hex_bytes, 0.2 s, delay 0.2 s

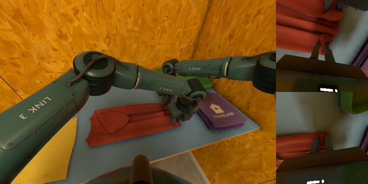R 153 431 407, 3 99 -13, 97 0 23, 18. L 175 430 301, -3 99 14, 97 -1 24, 18. Base. Camera 1248, 0 65 76, 100 0 0

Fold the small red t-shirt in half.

7FF7E57FF81B7EE7FEF597FD7DD80480F80E800F2A800800800
